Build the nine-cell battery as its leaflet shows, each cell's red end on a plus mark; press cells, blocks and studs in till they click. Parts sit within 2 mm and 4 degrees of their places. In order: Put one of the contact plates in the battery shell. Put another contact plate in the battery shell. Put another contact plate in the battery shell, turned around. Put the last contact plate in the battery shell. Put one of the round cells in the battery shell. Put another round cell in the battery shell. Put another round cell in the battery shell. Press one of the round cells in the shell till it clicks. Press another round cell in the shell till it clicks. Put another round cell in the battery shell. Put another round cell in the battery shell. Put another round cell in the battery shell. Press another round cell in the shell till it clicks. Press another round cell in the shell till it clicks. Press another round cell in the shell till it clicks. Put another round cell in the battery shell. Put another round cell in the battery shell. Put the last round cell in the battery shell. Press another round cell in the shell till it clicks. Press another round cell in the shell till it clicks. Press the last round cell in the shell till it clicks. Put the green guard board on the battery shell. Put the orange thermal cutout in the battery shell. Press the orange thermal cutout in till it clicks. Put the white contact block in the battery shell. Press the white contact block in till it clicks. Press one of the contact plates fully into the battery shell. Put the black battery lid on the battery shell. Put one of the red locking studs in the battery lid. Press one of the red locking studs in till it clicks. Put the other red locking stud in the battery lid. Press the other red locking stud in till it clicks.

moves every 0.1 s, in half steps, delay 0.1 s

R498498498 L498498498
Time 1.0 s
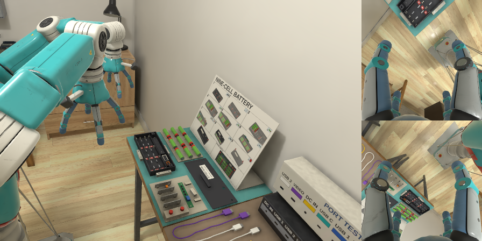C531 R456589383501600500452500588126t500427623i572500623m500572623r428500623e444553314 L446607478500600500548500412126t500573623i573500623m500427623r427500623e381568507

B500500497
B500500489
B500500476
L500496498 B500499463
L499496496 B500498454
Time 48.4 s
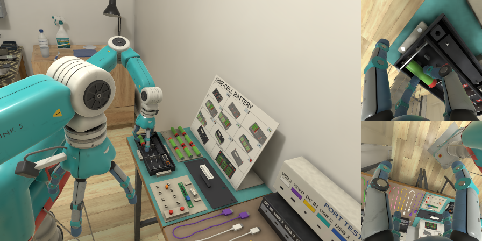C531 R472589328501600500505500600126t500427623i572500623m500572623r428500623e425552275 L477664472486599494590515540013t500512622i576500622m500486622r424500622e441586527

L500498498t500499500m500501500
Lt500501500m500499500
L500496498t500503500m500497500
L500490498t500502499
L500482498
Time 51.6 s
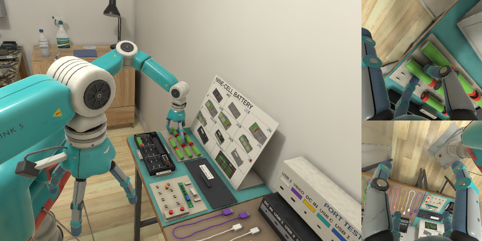C531 R472589328501600500505500600126t500427623i572500623m500572623r428500623e425553275 L512666496500600500592500540016t500514624i596500609m500485624r404500609e449589524

Lt500492495i495500504m500512493r505500504
L498496500i493500505
L498494500m500510495r505500504
L498488500i495500504r505500504
L500480500i494500504r505500504
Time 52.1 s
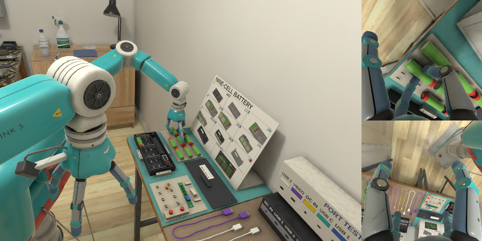C531 R472589328501600500505500600126t500427623i572500623m500572623r428500623e425553275 L512665496500600500592500540014t500513622i589500614m500486622r408500612e449589524

L493468495r505500504
L481458488i494500504r506500504
L463462471502500498500i494500503r506500504
L440476452503500495500
L424490443503500493500e466484512
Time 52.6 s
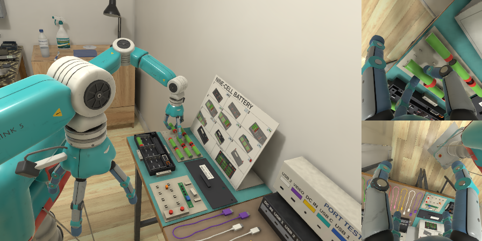C531 R472589328501600500505500600126t500427623i572500623m500572623r428500623e425553275 L506657492502600501591498540014t500513622i580500620m500486622r416500618e443586526

L419494440502500491500i496500502r502500501
L426498443503500493500
L434504449503500495500
L446508459r502500501
L461510470
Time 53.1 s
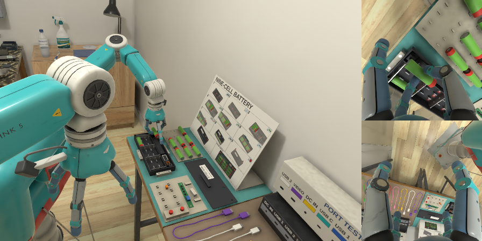C531 R472589328501600500505500600126t500427623i572500623m500572623r428500623e425553275 L487658477508600504591491540014t500513622i576500622m500486623r419500620e438584528

L478508482
L490502494
hold
L498498500r502500501
hold
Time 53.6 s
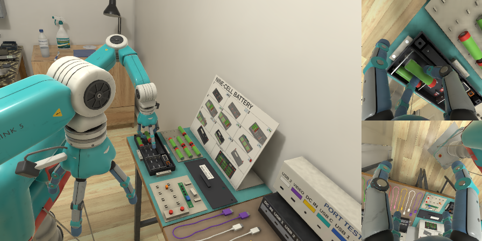C531 R472589328501600500505500600126t500427623i572500623m500572623r428500623e425553275 L483660474508600504591492540014t500513622i576500622m500486623r421500620e439584528

L500502500
L500512500500500498500
L498518500
L498516500
L500508500
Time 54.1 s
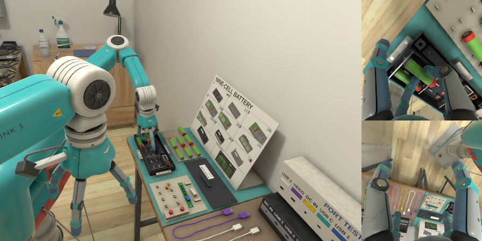C531 R472589328501600500505500600126t500427623i572500623m500572623r428500623e425553275 L483663474508600504591491540014t500513622i576500622m500486622r422500621e440585527

L498504500
L498502502
L497500505
L497498507
L497498505
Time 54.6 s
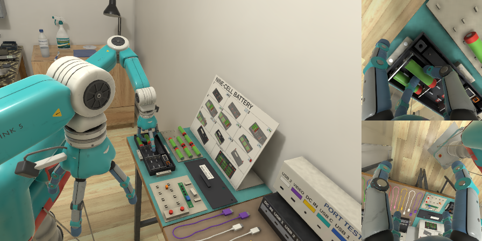C531 R472589328501600500505500600126t500427623i572500623m500572623r428500623e425553275 L483664474508600503591491540014t500513622i576500622m500486622r422500621e439585528

hold
hold
L498498500t500497499m500505498
L500498498t500500501m500501500
L500496498t500501500m500499500
L500494498t500503500m500497500
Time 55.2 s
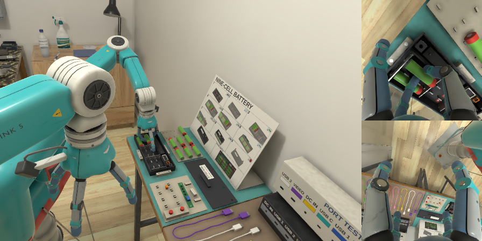C531 R472589328501600500505500600126t500427623i572500623m500572623r428500623e425553275 L483664474508600504591491540015t500513623i576500622m500485623r422500621e440585528

L500488500
L502478500
L515468503t500501500i505500498r496500498
L534464505498500502500t500502500i512500494r490500494
L561474507499500504500i514500491m500499500r486500491
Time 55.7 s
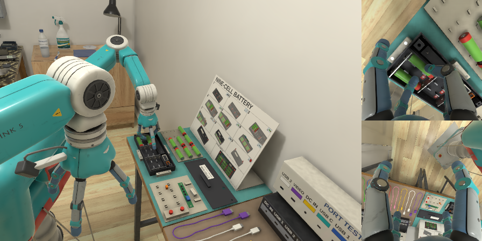C531 R472589328501600500505500600126t500427623i572500623m500572623r428500623e425553275 L486659474508600503591491540021t500517623i579500621m500482623r420500620e440584527

L584488510497500507500i512500492r488500491e547492471
L595496514497500507500e556496465
L595498514497500507500i506500495r497500497e557502463
L585500512497500507500i503500497r498500498
L572500511i503500497
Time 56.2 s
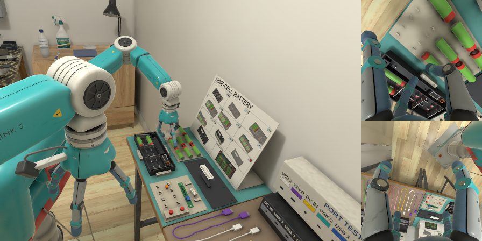C531 R472589328501600500505500600126t500427623i572500623m500572623r428500623e425553275 L509657477501600501591498540023t500518623i592500612m500482623r409500613e454584518

L555502508500500500500i503500497
L536504506500500500500i503500498
L519502502
Li503500497
Li504500497
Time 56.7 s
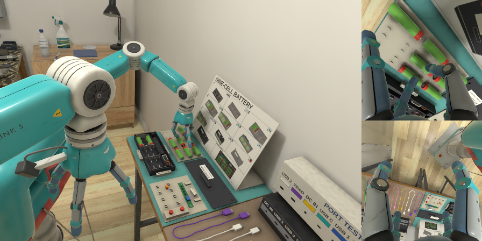C531 R472589328501600500505500600126t500427623i572500623m500572623r428500623e425553275 L520658479500600500591500540023t500518623i593500612m500482623r410500614e459586514

hold
L498500500
L498518500
L498538500
L498534500
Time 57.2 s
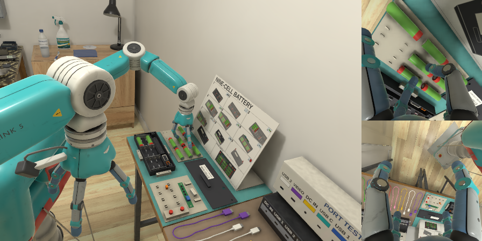C531 R472589328501600500505500600126t500427623i572500623m500572623r428500623e425553275 L520661479500600500592500540023t500518623i596500609m500482623r410500614e460588514

L498520500
L498506500
L498502500r495500496
Lr495500496
Lr495500496
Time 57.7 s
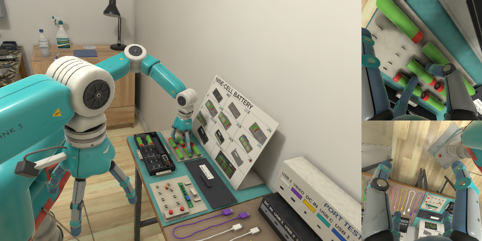C531 R472589328501600500505500600126t500427623i572500623m500572623r428500623e425553275 L520665479500600500591500540023t500518623i596500609m500482623r408500612e461589514

Lt500496500m500504500r496500496
Lm500505500r498500498
Lt500495500m500505500
Lt500499500m500501500
Lt500497498i499500501m500506497r499500499
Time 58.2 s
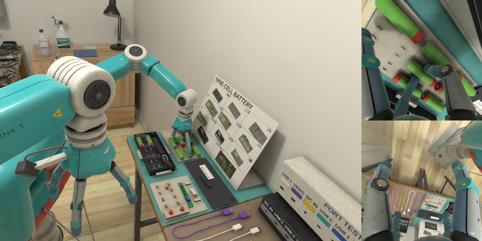C531 R472589328501600500505500600126t500427623i572500623m500572623r428500623e425553275 L520665479500600500591500540016t500514623i596500609m500485624r405500610e461589514

Lt500493496i495500504m500511494r502500502
Lm500511494r505500504
L500496500t500493497i495500504r507500505
L498492500i495500504
L498484500i495500504
